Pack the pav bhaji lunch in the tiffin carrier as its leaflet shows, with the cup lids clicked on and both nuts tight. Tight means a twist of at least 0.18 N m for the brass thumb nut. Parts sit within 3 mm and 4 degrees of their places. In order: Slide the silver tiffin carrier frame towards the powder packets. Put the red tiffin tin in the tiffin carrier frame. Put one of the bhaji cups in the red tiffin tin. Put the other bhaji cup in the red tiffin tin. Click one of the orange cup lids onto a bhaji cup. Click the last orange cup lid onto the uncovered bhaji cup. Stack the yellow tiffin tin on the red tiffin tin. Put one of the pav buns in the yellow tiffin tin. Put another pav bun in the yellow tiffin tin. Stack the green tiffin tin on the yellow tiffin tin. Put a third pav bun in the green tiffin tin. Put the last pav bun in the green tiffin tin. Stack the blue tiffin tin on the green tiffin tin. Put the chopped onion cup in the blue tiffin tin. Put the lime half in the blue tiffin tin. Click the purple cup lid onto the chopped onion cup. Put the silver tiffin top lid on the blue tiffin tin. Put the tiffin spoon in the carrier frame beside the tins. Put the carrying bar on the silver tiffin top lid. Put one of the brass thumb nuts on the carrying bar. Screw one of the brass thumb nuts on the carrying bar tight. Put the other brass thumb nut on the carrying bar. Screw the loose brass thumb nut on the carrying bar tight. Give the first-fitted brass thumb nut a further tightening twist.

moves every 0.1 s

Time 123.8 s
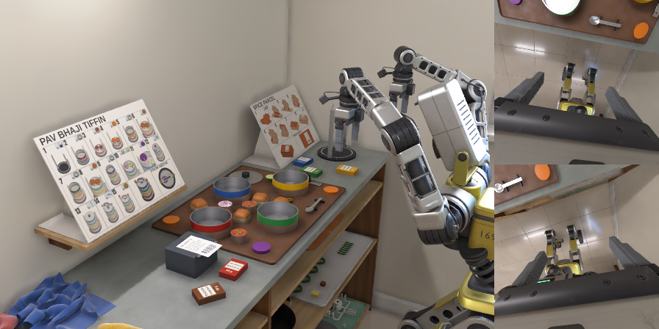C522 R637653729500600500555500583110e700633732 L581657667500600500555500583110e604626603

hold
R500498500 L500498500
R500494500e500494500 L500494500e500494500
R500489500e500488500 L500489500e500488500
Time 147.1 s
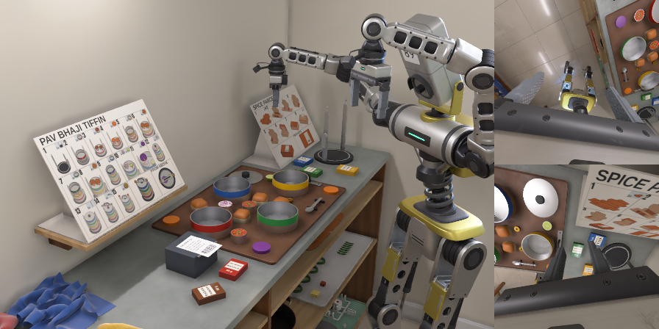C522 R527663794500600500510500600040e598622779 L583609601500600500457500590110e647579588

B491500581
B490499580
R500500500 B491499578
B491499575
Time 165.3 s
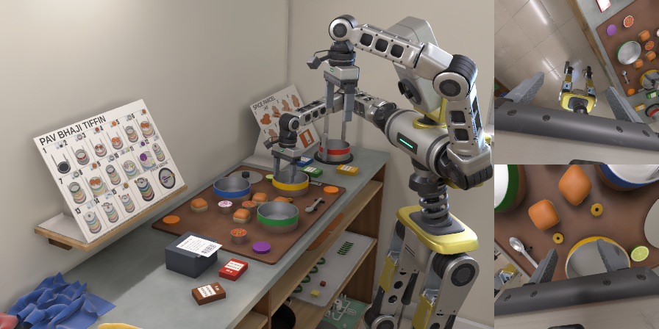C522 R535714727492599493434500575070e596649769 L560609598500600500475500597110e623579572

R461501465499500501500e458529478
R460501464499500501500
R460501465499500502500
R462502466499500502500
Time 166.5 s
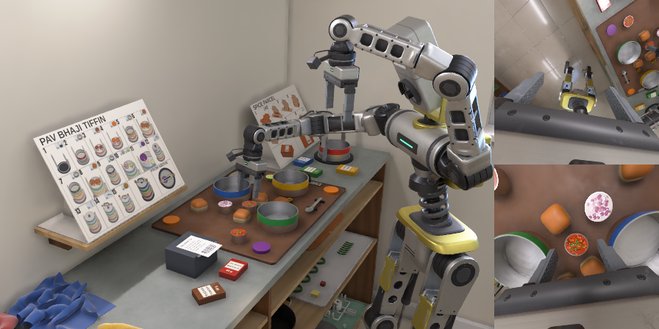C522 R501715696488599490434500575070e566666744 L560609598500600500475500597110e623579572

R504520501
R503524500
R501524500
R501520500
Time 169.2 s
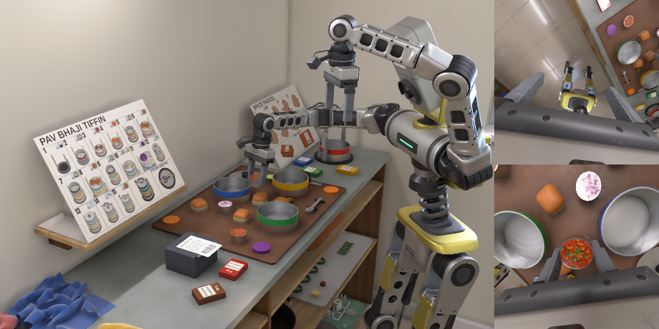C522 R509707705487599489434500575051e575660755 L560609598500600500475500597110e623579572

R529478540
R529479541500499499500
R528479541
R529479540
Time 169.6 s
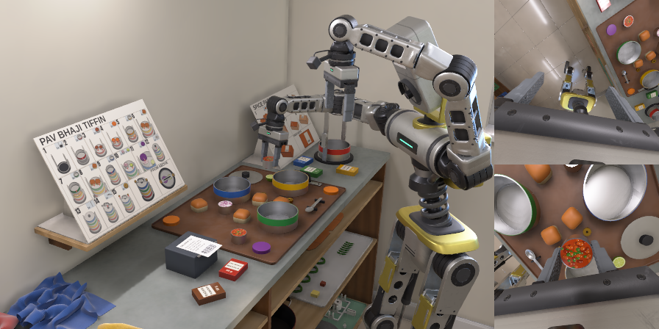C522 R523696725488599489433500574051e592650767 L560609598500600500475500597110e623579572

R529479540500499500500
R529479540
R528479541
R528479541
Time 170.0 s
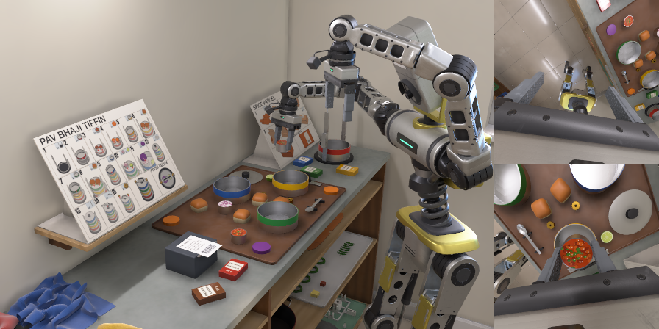C522 R534687741488599489433500574051e611638772 L560609598500600500475500597110e623579572

R528478540e536484501
R529478540e534488499
R529479540500499500500e532491498
R528479540
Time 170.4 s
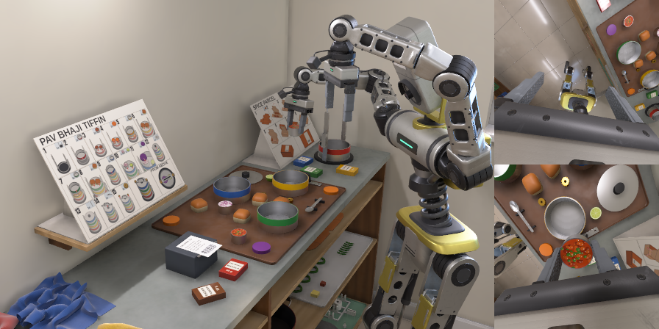C522 R547678759488599489432500574051e627632772 L560609598500600500475500597110e623579572

R528479541
R529480541
R529480540
R529482541501499499500
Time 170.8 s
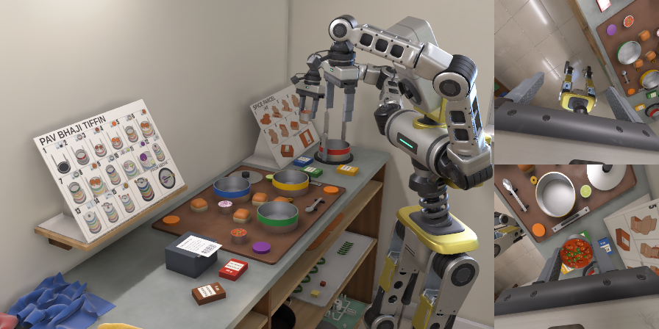C522 R561667779488599488432500573051e637629770 L560609598500600500475500597110e623579572

R529485542
R530490543
R531493544500500500500
R531496544e503491497
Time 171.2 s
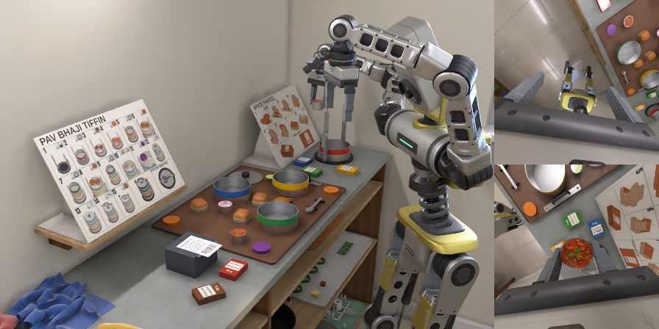C522 R575662798488599488431500572051e641628769 L560609598500600500475500597110e623579572

R530499544e499490497
R530500543501499500500e494496500
R528501541
R523502534
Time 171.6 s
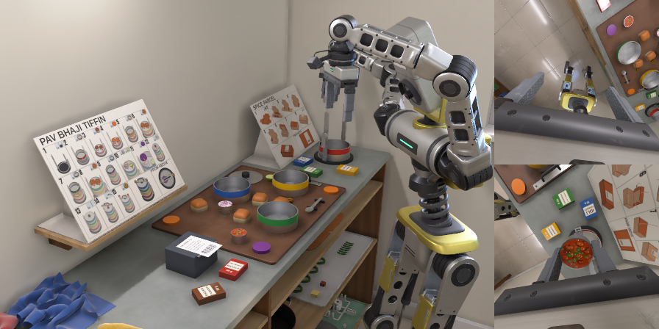C522 R588662817488598488430500572051e638626769 L560609598500600500475500597110e623579572

R516502524
R508501513
hold
hold
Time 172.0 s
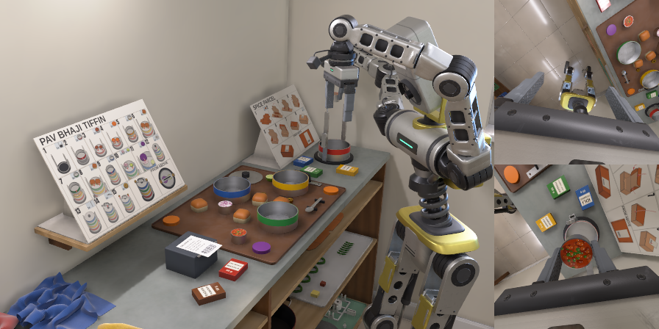C522 R593663824488599488430500572051e634626770 L560609598500600500475500597110e623579572

hold
R500515500
R500531500
R500539500
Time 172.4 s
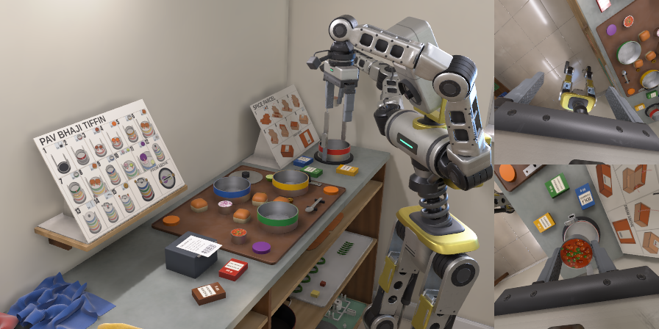C522 R593670824488599488430500572051e637630770 L560609598500600500475500597110e623579572

R500542500
R499543499
R499543499e505512501
R500543500
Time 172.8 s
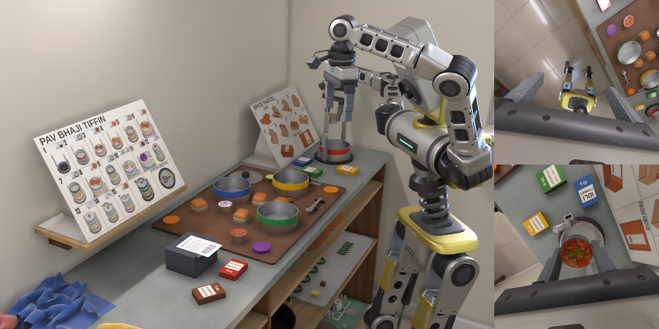C522 R593686824488599488430500572051e640637771 L560609598500600500475500597110e623579572

R501543500
R500543500
R500543500
R500543500
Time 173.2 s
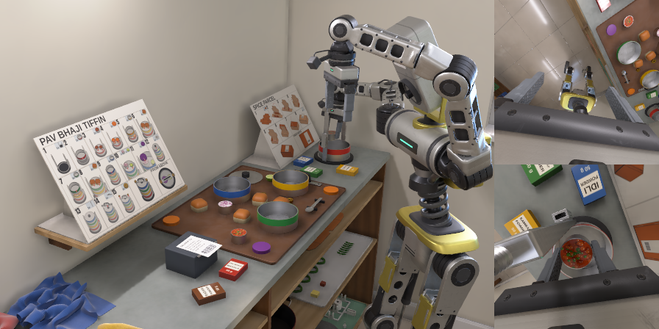C522 R593706824488599488430500572051e640644771 L560609598500600500475500597110e623579572

R500541500
R500533500
R500524500
R500516500
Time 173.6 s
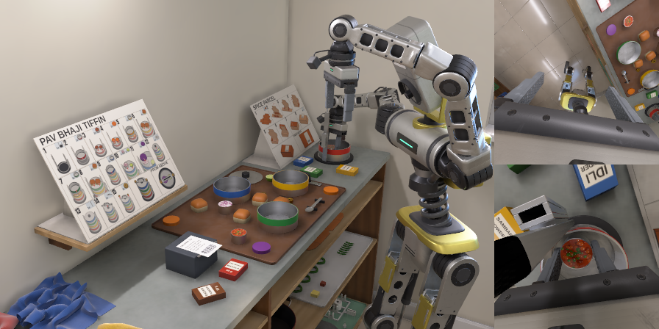C522 R593724824488599488430500572051e637650772 L560609598500600500475500597110e623579572

R500511500
hold
R500501500
hold
hold
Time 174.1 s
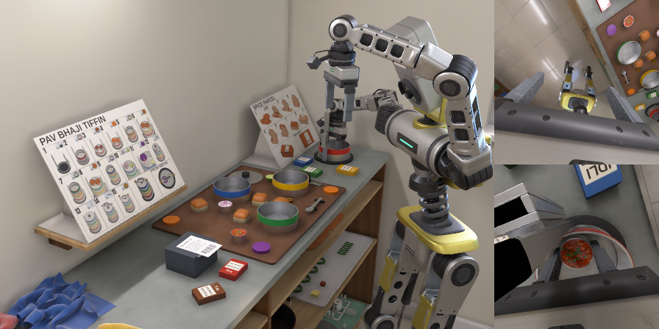C522 R593727824488599489430500572051e636652772 L560609598500600500475500597110e623579572

R500500500500500500510
R500500500500500500509
hold
hold
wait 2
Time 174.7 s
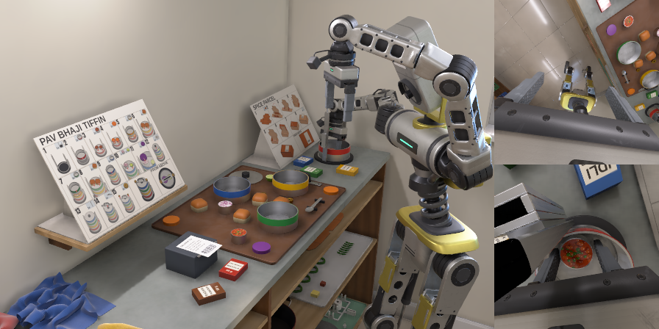C522 R593727824488599489430500572060e636652772 L560609598500600500475500597110e623579572

R500484500
R500466500
R501454500
R501448500
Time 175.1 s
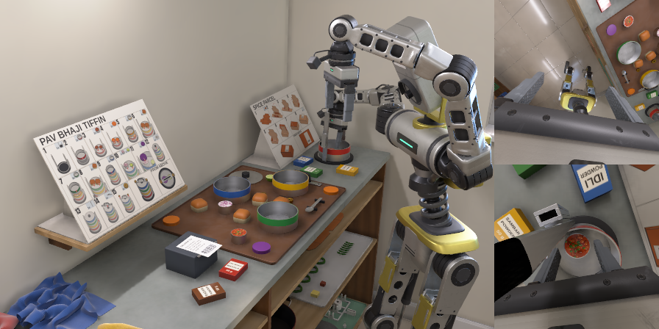C522 R593717824488599489430500572060e639646772 L560609598500600500475500597110e623579572

R500446500
R500446500
R500445500
R500445499
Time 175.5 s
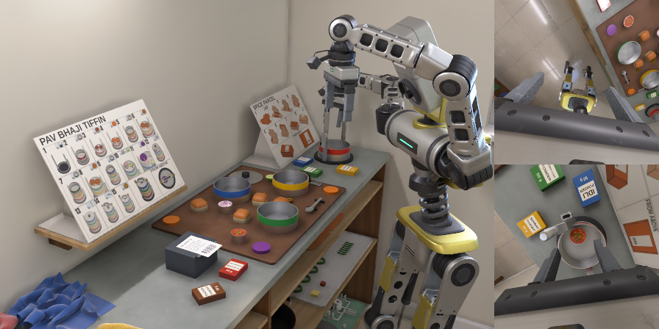C522 R593693824488599489430500572060e640638771 L560609598500600500475500597110e623579572

R499446497
R497448493
R489459480e502479495
R481472466500500500510e510485494
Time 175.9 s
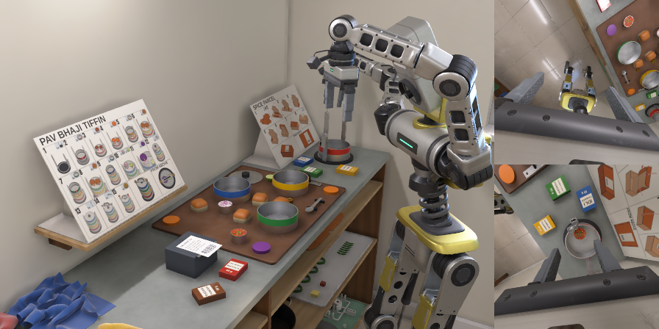C522 R590668820488599489430500572060e640629769 L560609598500600500475500597110e623579572

R476485457e513493495
R474495453499501500500
R473500452
R473502452
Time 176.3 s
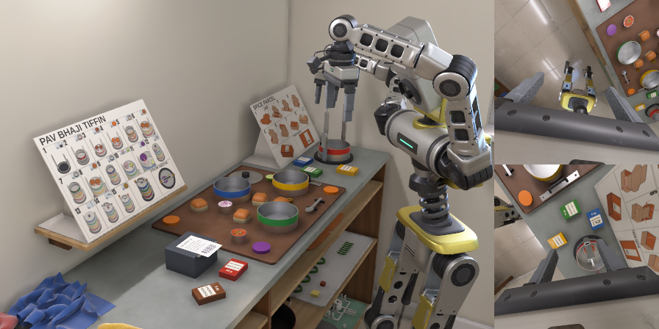C522 R579665800489599489431500572070e644627767 L560609598500600500475500597110e623579572

R473505452
R473508452
R473510452
R473513453500501500500
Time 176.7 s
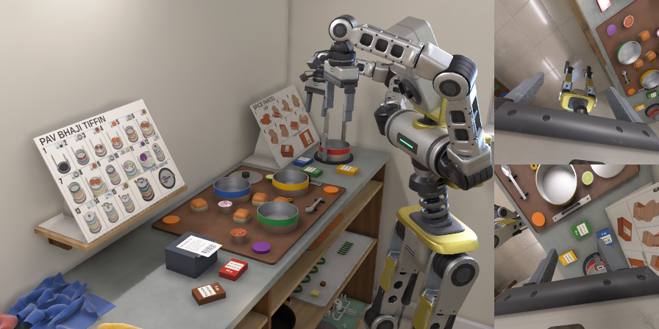C522 R567668778489599489431500572070e643627768 L560609598500600500475500597110e623579572

R474515454
R474516454
R474516454
R475516455
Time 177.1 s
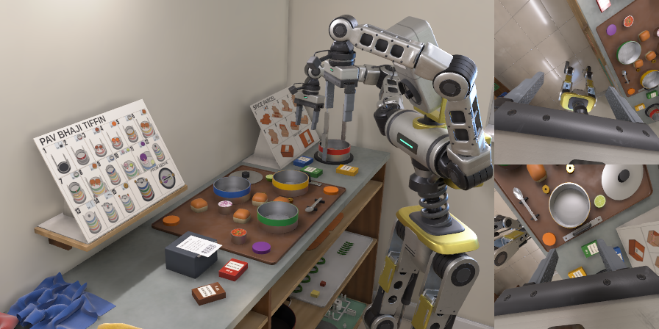C522 R556675758489599490432500573070e633628770 L560609598500600500475500597110e623579572

R475516455
R474516454499501500500
R474516454
R475516455
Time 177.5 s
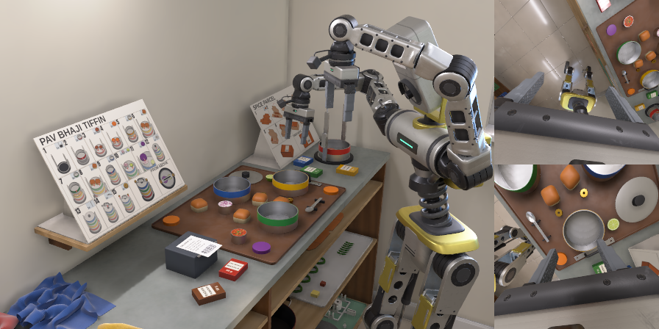C522 R544682738489599489432500574070e616634772 L560609598500600500475500597110e623579572

R475516455
R475516455
R474517455
R474517455
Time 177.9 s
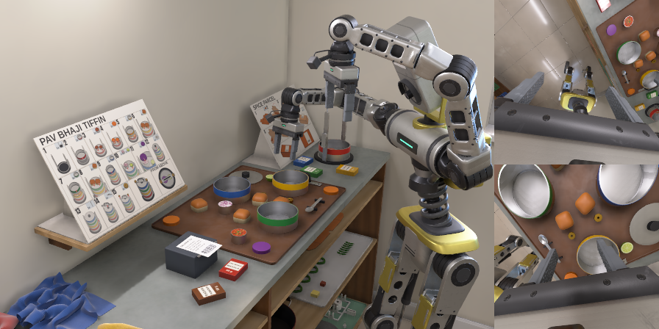C522 R533689717489599489432501574070e594649768 L560609598500600500475500597110e623579572

R475516454500501501500
R475516454e458526470
R475516454
R475515455
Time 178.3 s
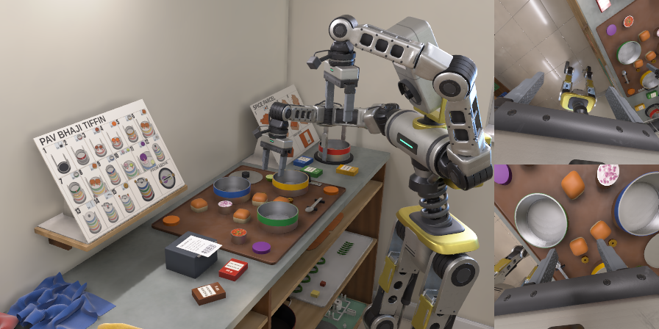C522 R522696697489599489433500574070e575661755 L560609598500600500475500597110e623579572

R474516455
R474516455
R475516455500501500500
R475516455
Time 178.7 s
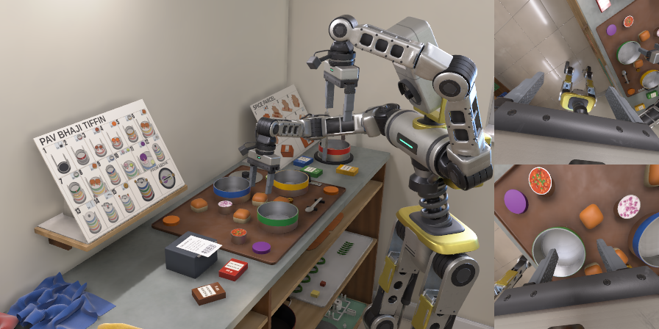C522 R512703679489599490433500574070e561668736 L560609598500600500475500597110e623579572

R474516455
R474516455
R475517455
R475516457
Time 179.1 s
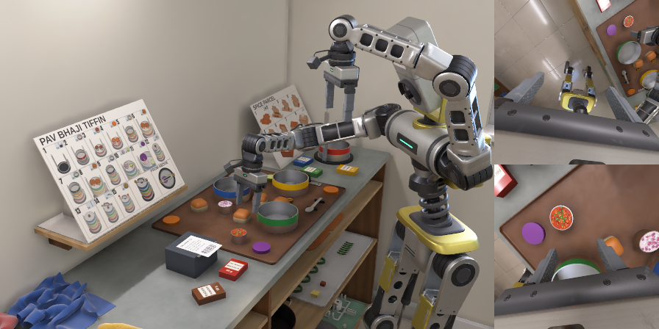C522 R499711656489599490434500575070e553670714 L560609598500600500475500597110e623579572

R480513466
R485508476
R492504489
R497501497
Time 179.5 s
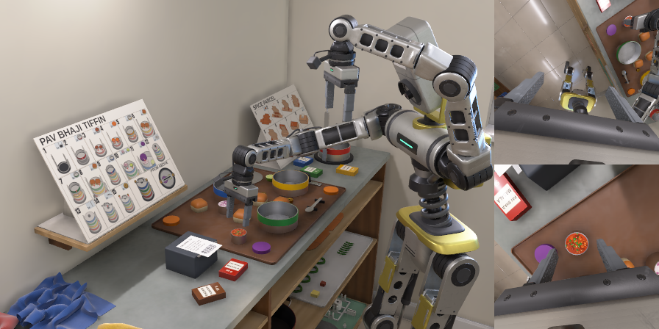C522 R493715645489599490434500575070e551668700 L560609597500600500475500597110e623579572

hold
hold
R502510500
R503520500500501500500
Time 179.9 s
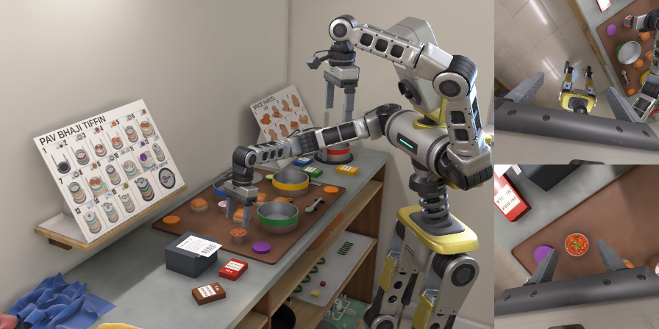C522 R493715645488599490434500575070e551669701 L560609598500600500475500597110e623579572

R502525501
R501525501
R501519500
R501513500
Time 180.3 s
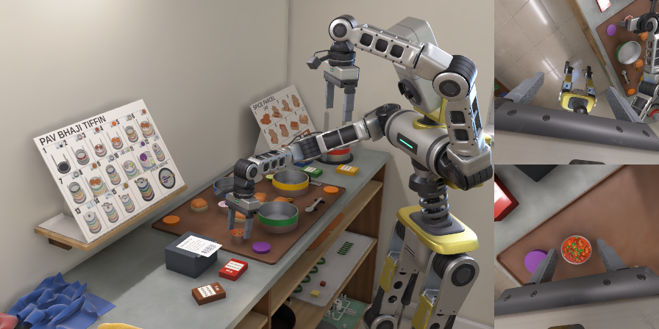C522 R494727645489599490434500575070e553674700 L560609598500600500475500597110e623579572

R500509500
R500508500
Re500498501
hold
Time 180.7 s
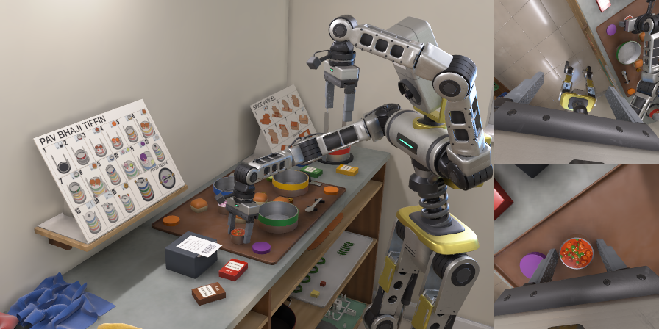C522 R494730645488599490434500575070e553674700 L560609598500600500475500597110e623579572

hold
R500500500500500500460
R500500500500500500460
R500500500500500500460
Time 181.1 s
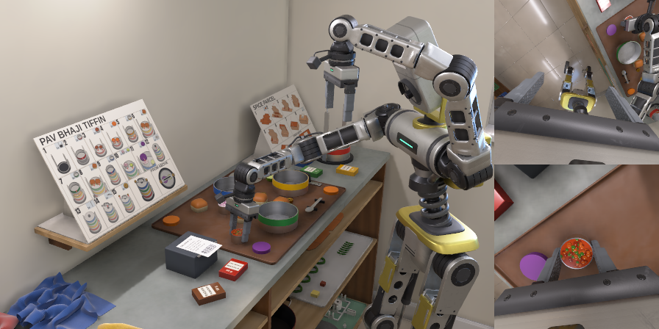C522 R494730645488599490434500575051e553674700 L560609598500600500475500597110e623579572

R500500500500500500490
R500500500500500500490
R500500500500500500490
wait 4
R500484500
R501468502500501500500
R505458509500504500500
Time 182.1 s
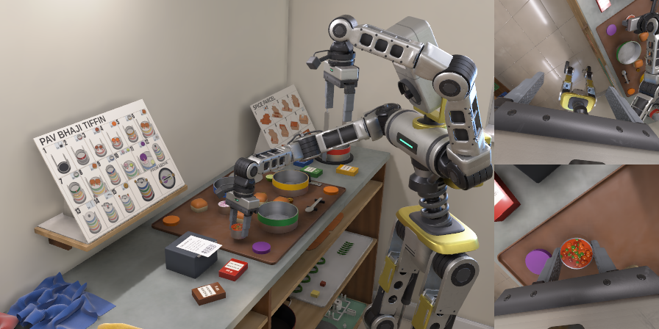C522 R494723645488599490435500576051e552672702 L560609598500600500475500597110e623579572

R510457519500509500500
R516464531500514500500
R521474540500518500500
R524481544500520499500
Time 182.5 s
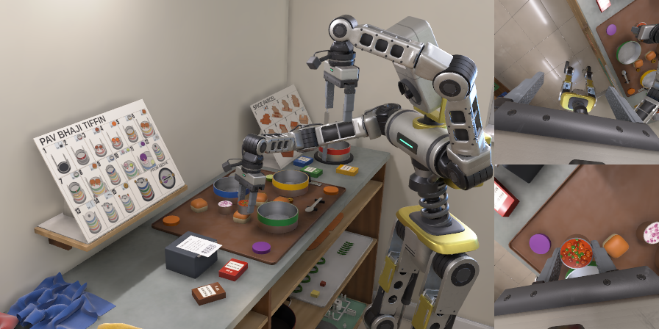C522 R501707658485599492451499587051e553670716 L560609598500600500475500597110e623579572

R526485545500521499500e515498545
R526486546500522499500
R526486547500522499500
R525486547500521499500
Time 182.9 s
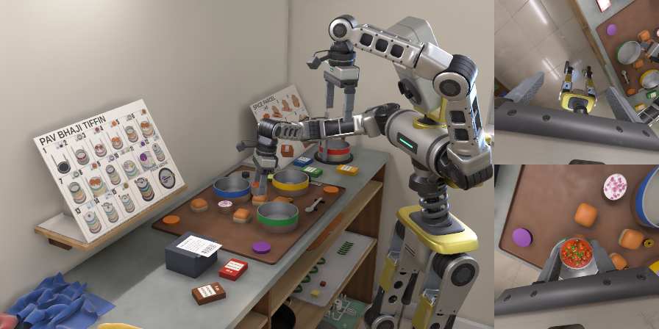C522 R512700678484599497482500598051e561668735 L560609598500600500475500597110e623579572

R525486546500521499500e524484542
R526486546500522499500e526480540
R526486547500522499500e530483537
R526486546500521499500e533482535
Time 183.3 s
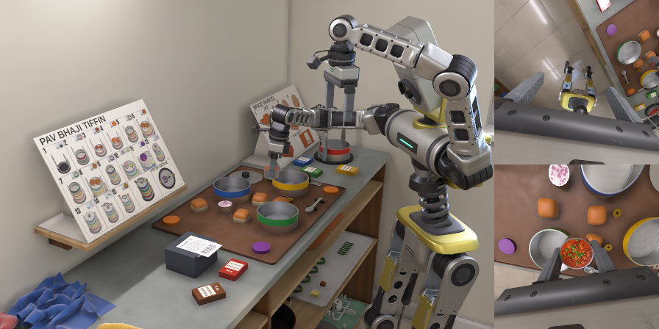C522 R523694698484599502514500599051e573662753 L560609598500600500475500597110e623579572

R526486546500521500500
R526486546500522500500
R526486546500522499500
R526486546500522499500
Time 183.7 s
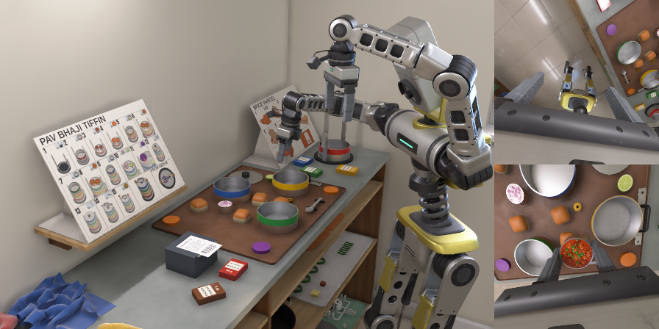C522 R535688719485599507545500589051e590651766 L560609598500600500475500597110e623579572

R526485546500521499500
R526485546500521500500
R526485546500521500500
R526486545500521500500
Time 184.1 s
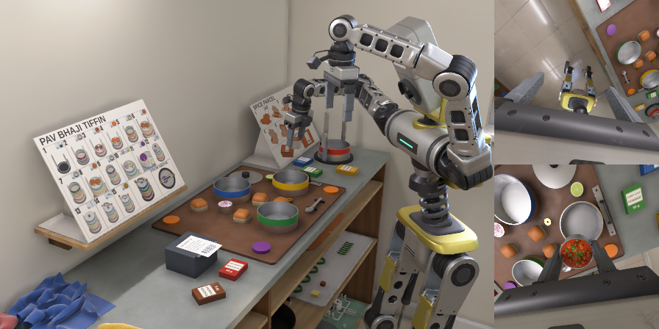C522 R545682737488599511569501572051e613635772 L560609598500600500475500597110e623579572

R525486545500521500500
R526485546501521499500
R526485545501521499500
R526485545500521500500
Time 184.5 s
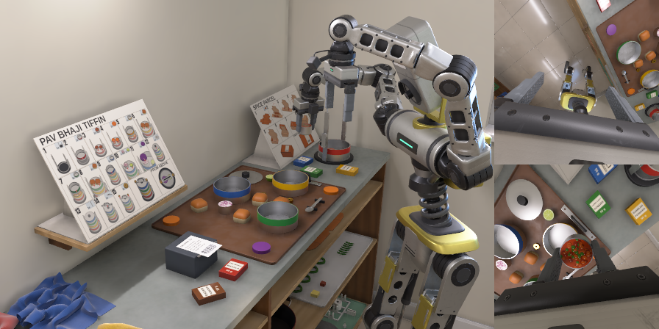C522 R558675759493599514590500543051e631626770 L560609598500600500475500597110e623579572

R526486545500521500500
R526486545500521500500
R526486545501521499500
R526486545501521499500
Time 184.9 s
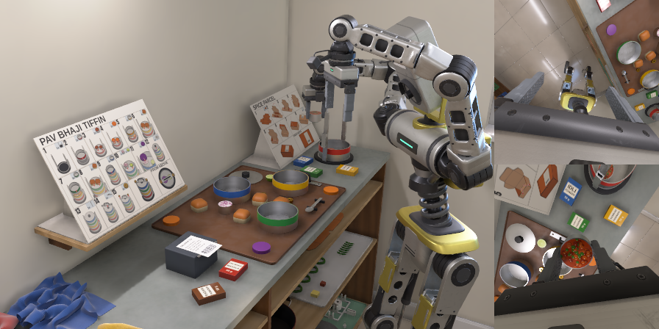C522 R570669780498599515599500512051e642621766 L560609598500600500475500597110e623579572

R526486545500521500500
R526488545500521500500
R527491545501521500500
R527493546501521500500
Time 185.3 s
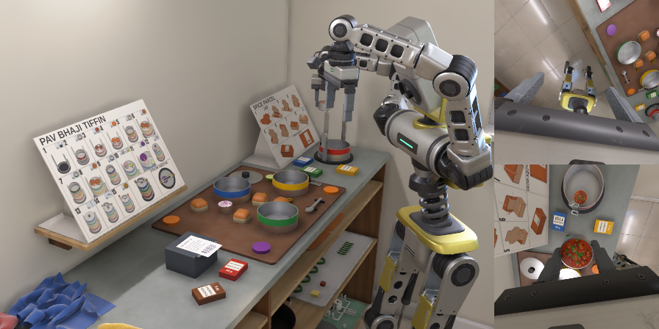C522 R580664797503599515599500483051e646619764 L560609598500600500475500597110e623579572

R527495546500521499500
R526498546500521499500
R526500546501521500500
R526501546501521500500
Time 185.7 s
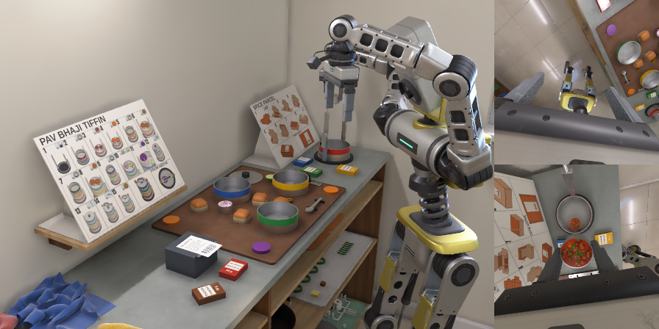C522 R594662820508599513586500448050e642619765 L560609598500600500475500597110e623579572

R525501544501520499500
R519501535501516499500
R513501525501511500500
R507501513501505500500
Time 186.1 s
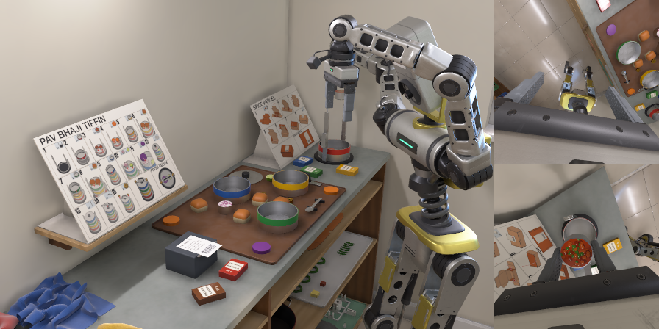C522 R602663835511599511571500430050e632622769 L560609598500600500475500597110e623579572

hold
hold
hold
hold
hold
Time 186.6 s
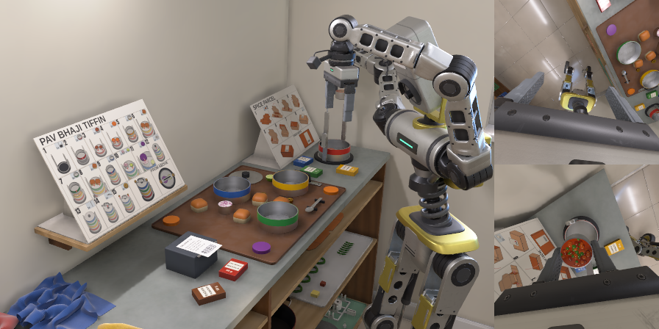C522 R603663837511599511569500428050e632622769 L560609598500600500475500597110e623579572

hold
R499500499
hold
hold
hold
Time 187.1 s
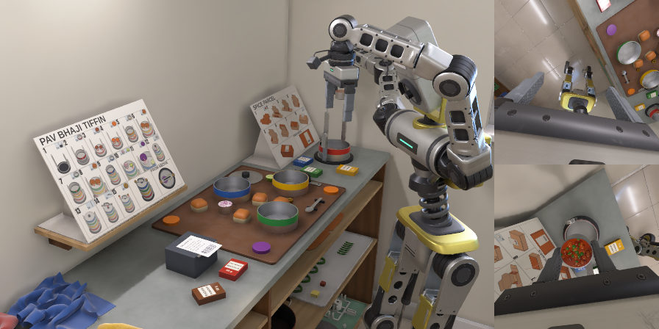C522 R603663837511599511569500428050e632622769 L560609598500600500475500597110e623579572

R501514501
R502530502
R501539502
R500542501
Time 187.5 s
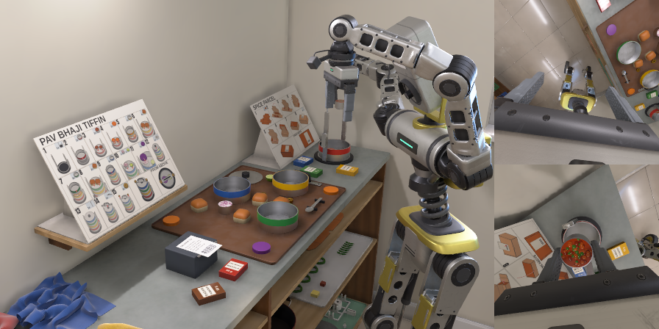C522 R604677837511599511569500428050e635627770 L560609598500600500475500597110e623579572

R500543499
R500543499
R500543500
R500543500
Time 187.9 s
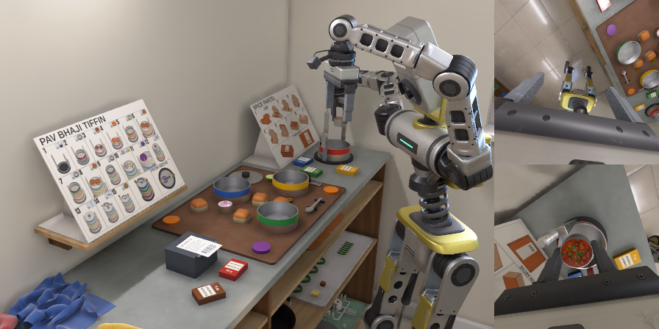C522 R604694837511599511569500428050e637634771 L560609598500600500475500597110e623579572

R500543500
R500543500
R500543500
R500541500
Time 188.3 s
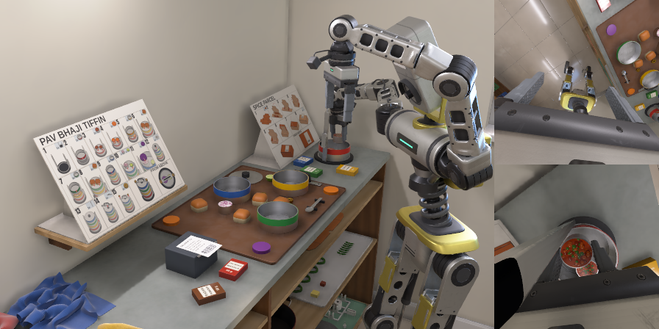C522 R604716837511599511569500428050e635642772 L560609598500600500475500597110e623579572

R499533500
R500524500
R500516499
R500510499
